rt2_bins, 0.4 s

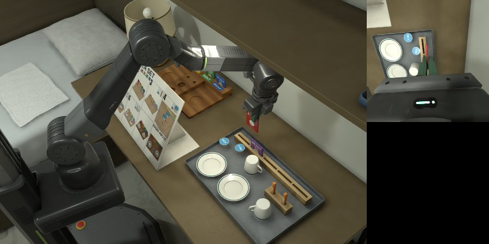R 683 -120 165, -5 20 -98, 98 20 -1, 3. Base. Camera 187 -904 1126, 20 66 -72, 92 -38 -10

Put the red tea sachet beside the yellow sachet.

0 122 203 122 128 128 128 254 128 128 128
